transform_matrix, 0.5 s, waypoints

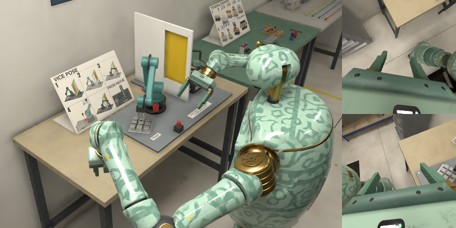R 380 -246 1159, 36 67 -65, 88 -47 1, 110. L 477 298 1196, 18 -31 -93, -87 -50 0, 63. Base. Camera 42 1059 2013, 25 -78 -57, -94 -33 4
right matrix: 0.300 0.881 0.365 0.380 0.574 -0.472 0.669 -0.246 0.761 0.009 -0.648 1.159; gripper: 0.110
left matrix: 0.465 -0.867 0.180 0.477 -0.810 -0.498 -0.309 0.298 0.357 -0.002 -0.934 1.196; gripper: 0.063
base: 0.000 0.000 0.000

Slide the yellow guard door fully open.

right matrix: 0.300 0.881 0.365 0.379 0.573 -0.472 0.670 -0.248 0.763 0.008 -0.646 1.159
left matrix: 0.465 -0.867 0.180 0.476 -0.811 -0.498 -0.306 0.296 0.355 -0.004 -0.935 1.197
base: 0.034 -0.144 -0.102
